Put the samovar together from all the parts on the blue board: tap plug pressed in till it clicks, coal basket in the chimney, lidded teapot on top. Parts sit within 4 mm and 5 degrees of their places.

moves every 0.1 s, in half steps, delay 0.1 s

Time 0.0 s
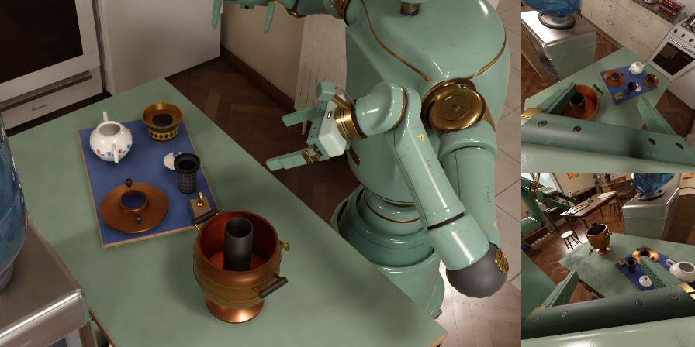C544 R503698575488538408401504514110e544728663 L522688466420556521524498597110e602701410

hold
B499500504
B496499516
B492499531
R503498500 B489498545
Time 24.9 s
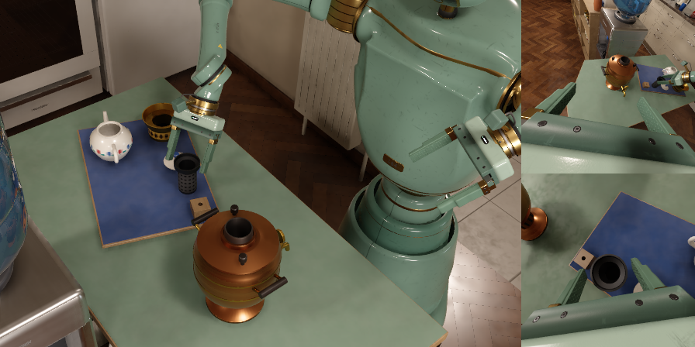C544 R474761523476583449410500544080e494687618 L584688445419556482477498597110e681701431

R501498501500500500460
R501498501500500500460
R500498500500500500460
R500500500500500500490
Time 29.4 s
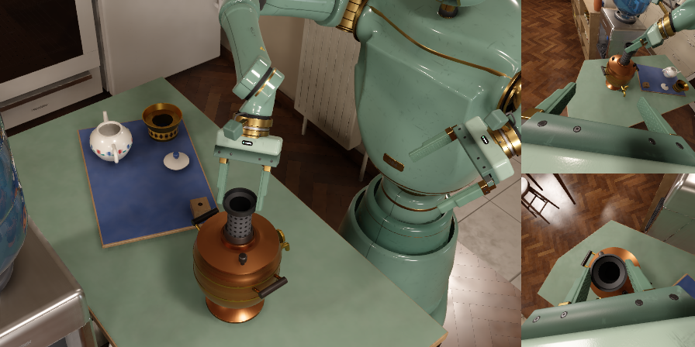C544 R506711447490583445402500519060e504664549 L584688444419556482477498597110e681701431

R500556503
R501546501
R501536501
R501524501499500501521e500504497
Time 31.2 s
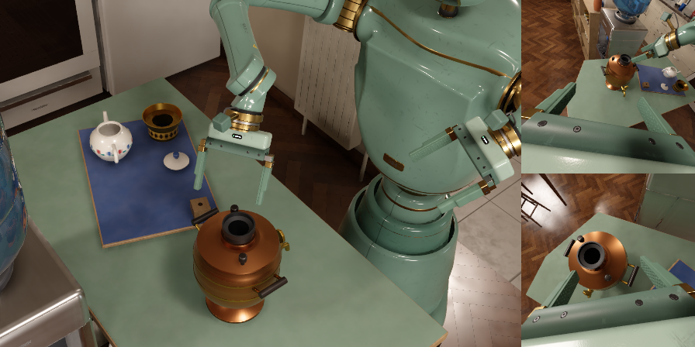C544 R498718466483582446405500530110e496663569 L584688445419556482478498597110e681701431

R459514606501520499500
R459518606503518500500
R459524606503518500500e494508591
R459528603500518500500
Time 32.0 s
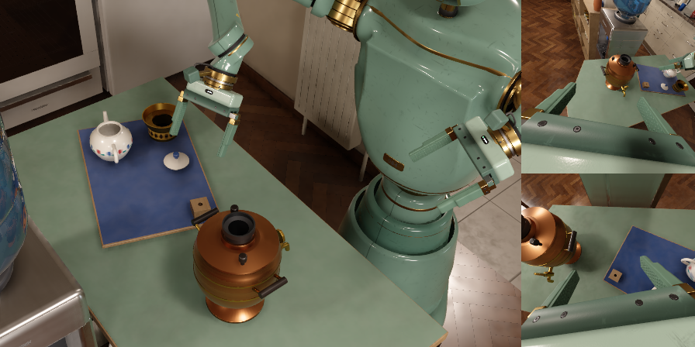C544 R481727507470582452415501553110e493670604 L584688445419556482478498597110e681701431

R463536599500518500500
R462536600500518500500
R461538602501518501500
R462536600501518501500
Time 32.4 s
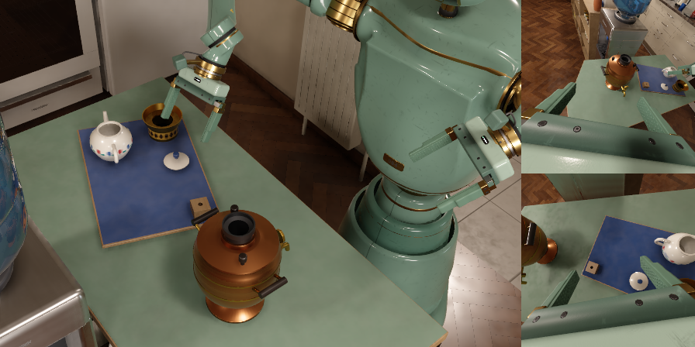C544 R472736531463582457425500566110e500682628 L584688445419556482478498597110e681701431

R462536600501518499500
R462536600501518499500
R462536600500518500500
R463538599500518500500
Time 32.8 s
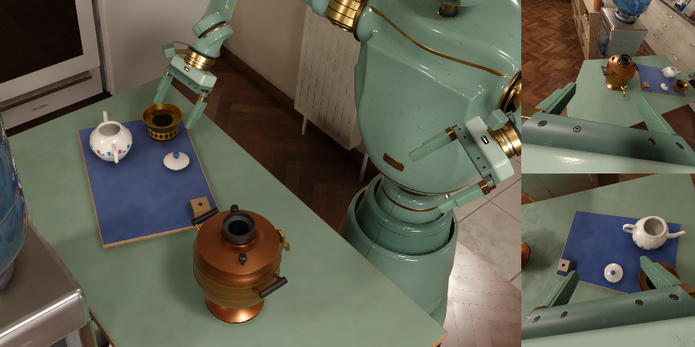C544 R464743550459583462433500574110e508690640 L584688445419556482478498597110e681701431

R465540595501518501500
R470548581501514501500
R477552562500510500500
R487546538e508494508
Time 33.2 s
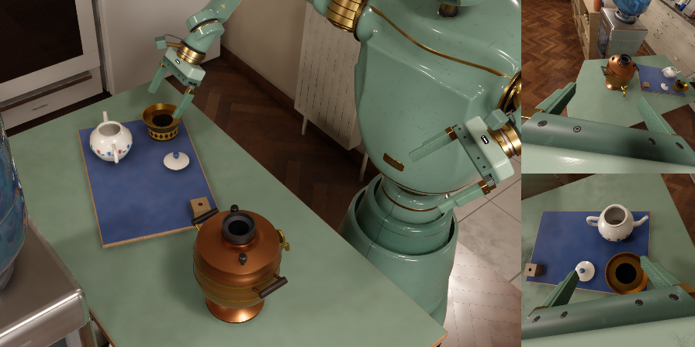C544 R456752569454582467442500581110e518696649 L584688445419556482478498597110e681701431

R494534520e500492500
R497518508
hold
hold
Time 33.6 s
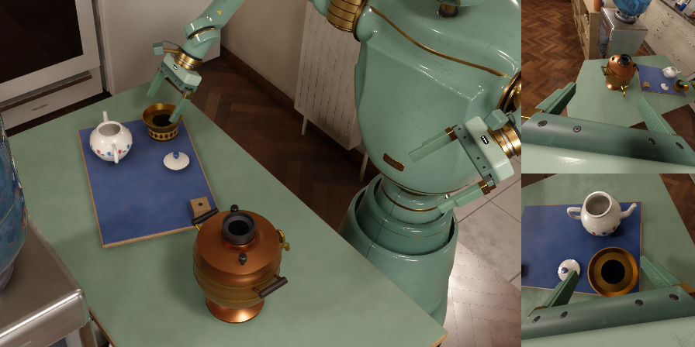C544 R454760575454583468444500583110e519696650 L584688445419556482477498597110e681701431

hold
R497520500
R494540503
R494544503e479486487
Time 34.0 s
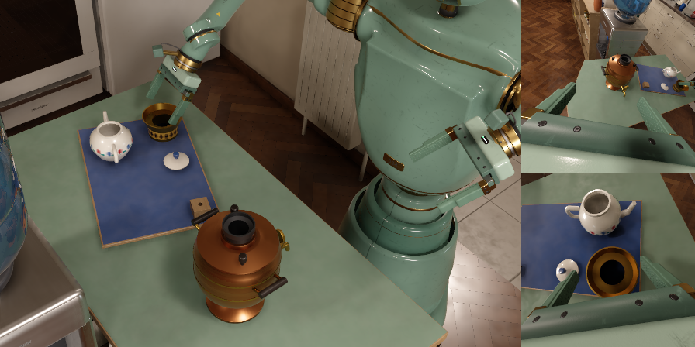C544 R453764575454583468444500583110e518695649 L584688445419556482477498597110e681701431

R499532501e483484489
R503518500
hold
hold
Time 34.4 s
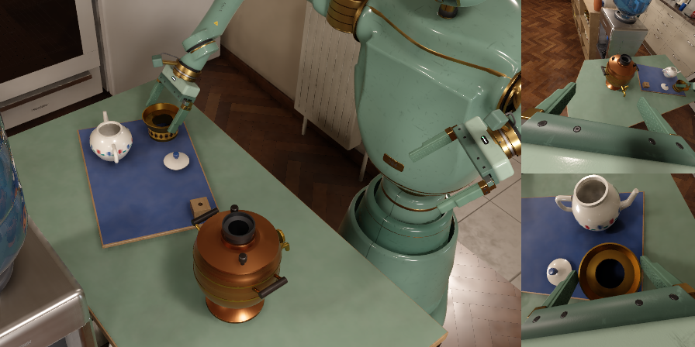C544 R453769575454583468444500583110e516693647 L584688444419556482477498597110e681701431

R500498500500500500460
R500498500500500500460
R500498500500500500460
R500498500500500500490
R500498500500500500490
R501498501500500500490
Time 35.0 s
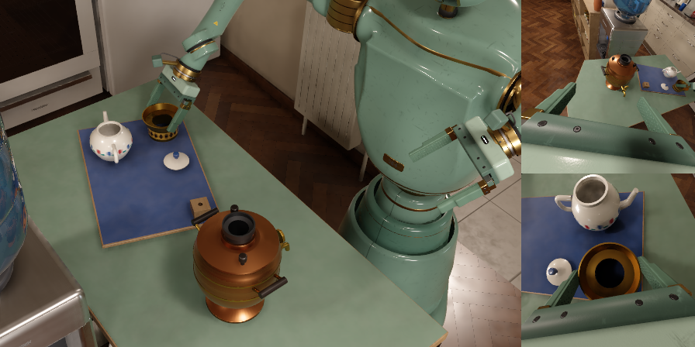C544 R453769575454583468444500583102e515693647 L584688445419556482477498597110e681701431

hold
hold
R500500500
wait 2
R503468494
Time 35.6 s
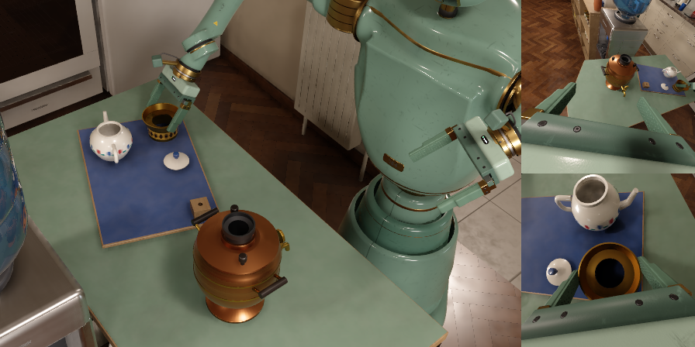C544 R453769575454583468444500583102e515693647 L584688445419556482477498597110e681701431

R508438486500498500500
R518424462500490500500
R528426438500484500500
R535432419500482500500
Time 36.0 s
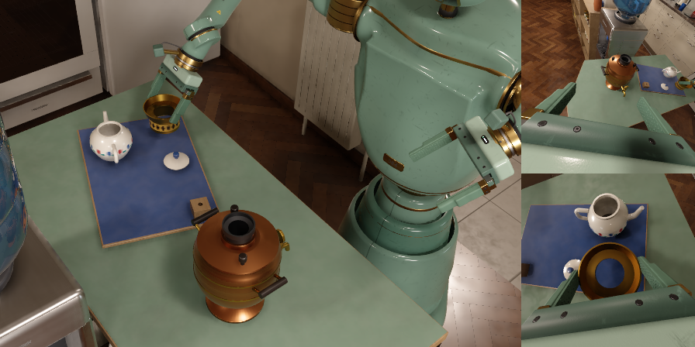C544 R457755568456583465439500579102e516692648 L584688445419556482477498597110e681701431

R539440415500480500500
R539442412500478500500
R539442412499478501500
R539442412499480501500
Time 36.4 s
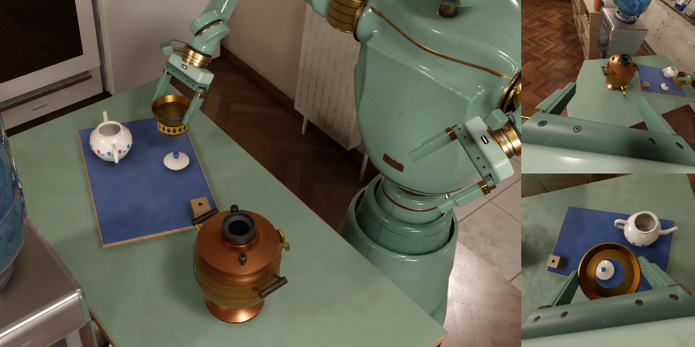C544 R465742549461583459427500569102e508690640 L584688445419556482477498597110e681701431

R539442412500480500500
R539442412500478500500e456476442
R541442414499478499500e460468438
R542442415499480499500e465464439
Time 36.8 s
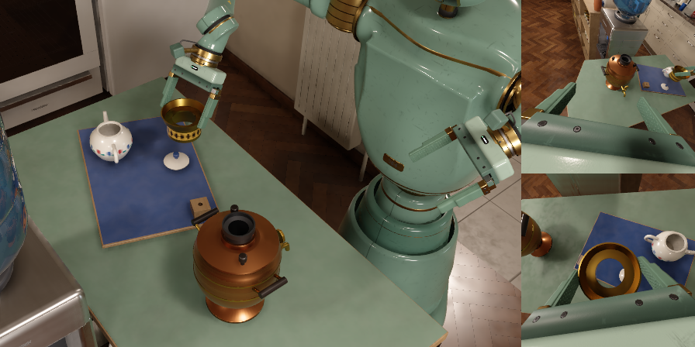C544 R473732533467583455419499558102e501687631 L584688444419556482477498597110e681701431

R544444417500480500500
R542444415499478501500
R542444415499478501500
R542442415500480500500
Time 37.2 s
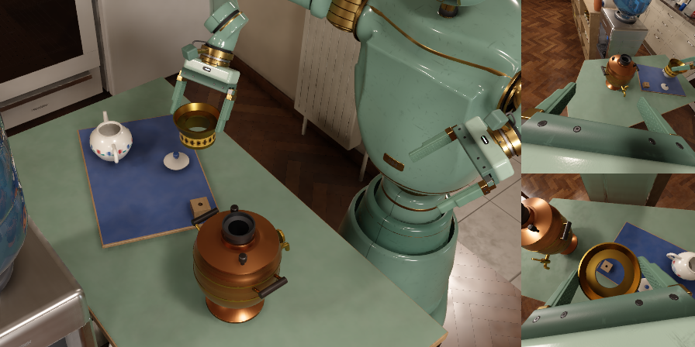C544 R484718512476583449410500543102e493677612 L584688444419556482477498597110e681701431

R544444414500480500500
R544454411499480499500e489466415
R545464407497482500500e497466412
R547478405499484501500
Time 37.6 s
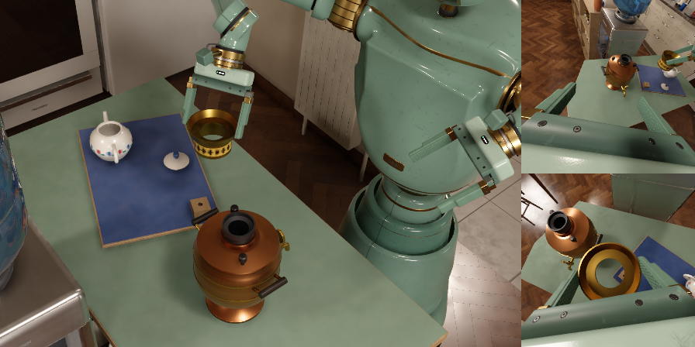C544 R492709495483583447405500531102e491672598 L584688444419556482477498597110e681701431

R547488405499486501500
R541496414497488500500
R535498425497490500500
R525498446
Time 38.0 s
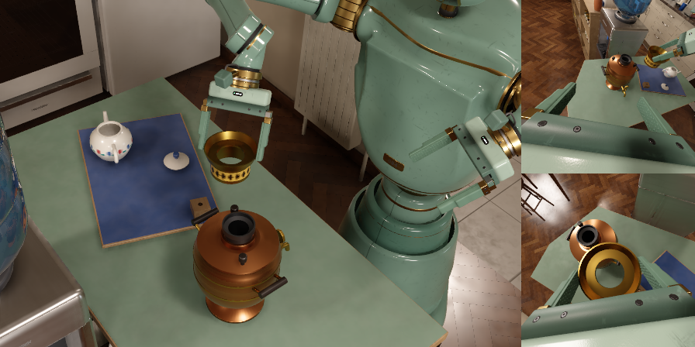C544 R502707476488583445402500522102e492668578 L584688444419556482477498597110e681701431

R517500466500496500500
R508500486
R503498497
hold
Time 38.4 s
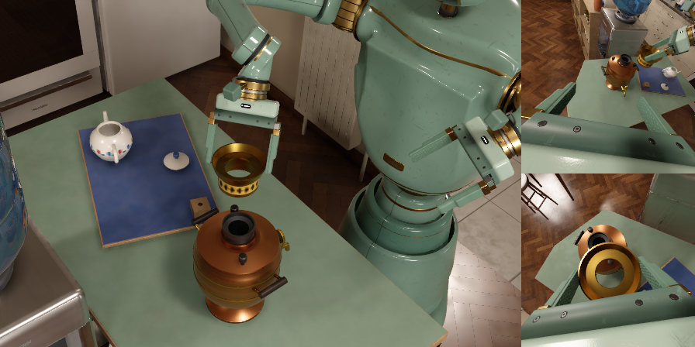C544 R505707469490583445402500519102e494667570 L584688444419556482477498597110e681701431

hold
R501500470
R503500438
R504500417
R504498417501500501500
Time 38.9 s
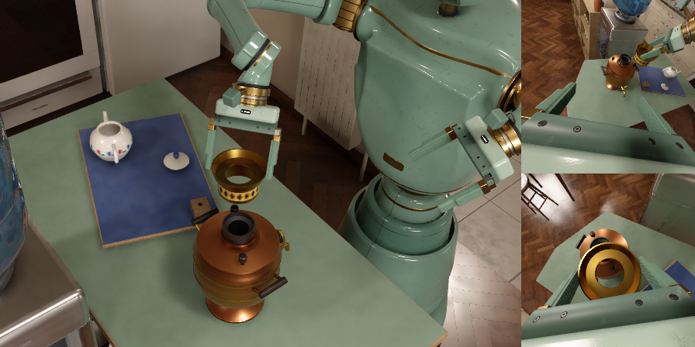C544 R505707463490583445402500519102e496668563 L584688445419556482477498597110e681701431

R503502432
R503510452
R501520473
R500528492
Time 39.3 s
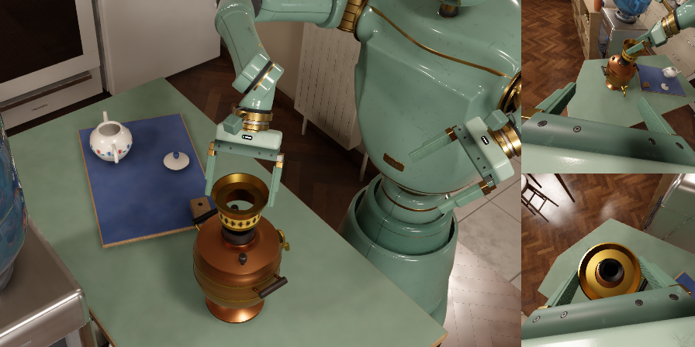C544 R506709448490584446402500519102e502669549 L584688444419556482477498597110e681701431

R500536500
R501542501
R501538501
R501528501500500500510
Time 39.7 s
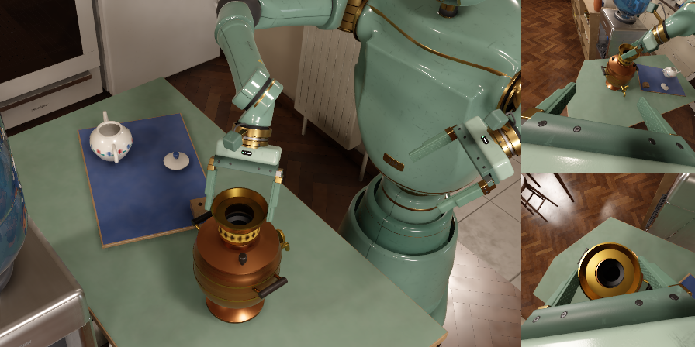C544 R506718447489583446402500519102e502674548 L584688444419556482477498597110e681701431

R500512503
R500504503
hold
hold
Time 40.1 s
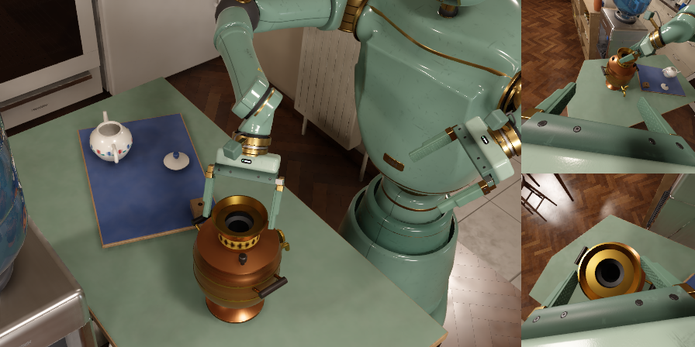C544 R506720447489583446402500519110e501675548 L584688444419556482477498597110e681701431

R500498500
hold
R501494501
R501468501
R497444508500500500460
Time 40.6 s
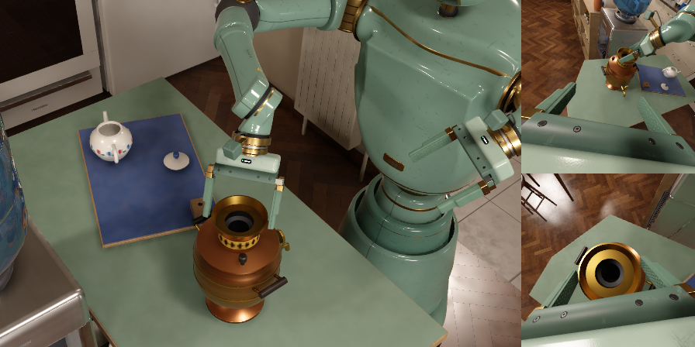C544 R506718447489583446402500519110e502674548 L584688444419556482477498597110e681701431

R486444537500504500460
R473464569500510500460
R465486592500512500466
R462504600501512499500
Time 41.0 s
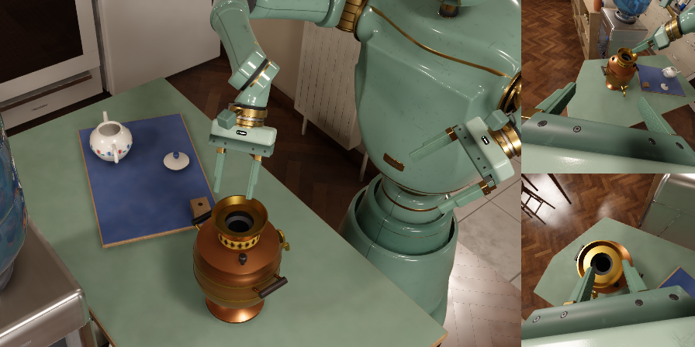C544 R501710459486583446403500525036e497669560 L584688444419556482478498597110e681701431

R461518599501512499500
R462526598501512499500e477506593
R463536596500512500500
R466544593500512500500
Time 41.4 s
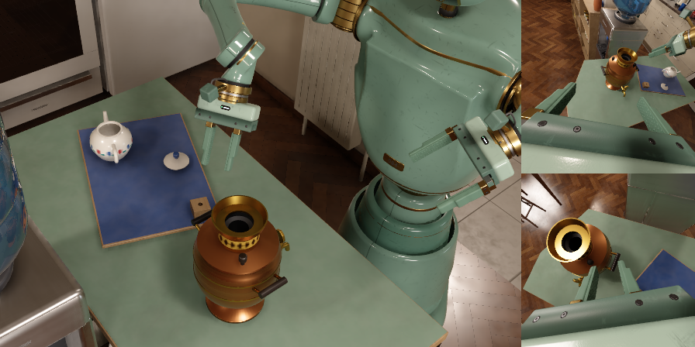C544 R493714477482583447405500532036e492670575 L584688444419556482478498597110e681701431

R468554589503512500500
R468558586503512500500
R468560586501510499500
R468558586501510499500
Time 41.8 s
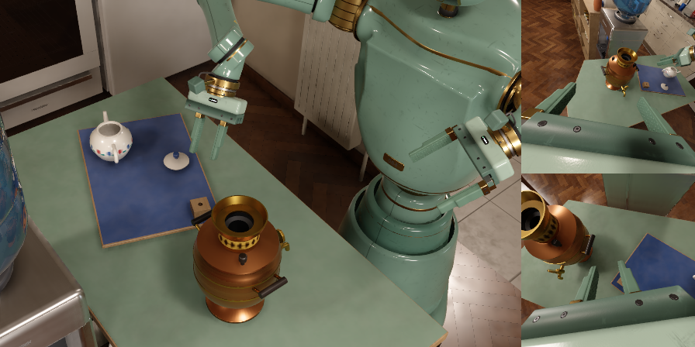C544 R485727498477583449409500541036e490678598 L584688444419556482478498597110e681701431

R469558585500512500500
R469558585500512500500
R468558583500510500500
R468556583501510501500
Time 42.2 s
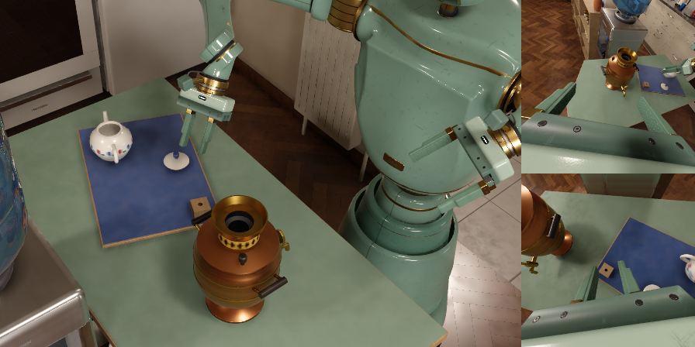C544 R477740516473583451412500548036e494685615 L584688444419556482478498597110e681701431

R469556585503510500500
R469558585501512499500
R469558582500512500500
R470560578500510500500
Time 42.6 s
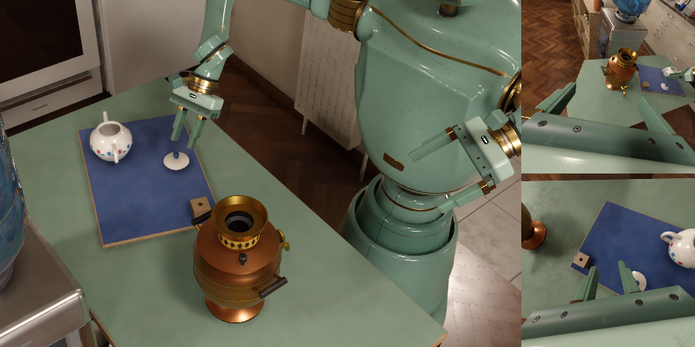C544 R470752534469583454417500555036e500690629 L584688445419556482478498597110e681701431

R476562564500506500500
R483560548500504500500
R490548530
R494532517500502500500
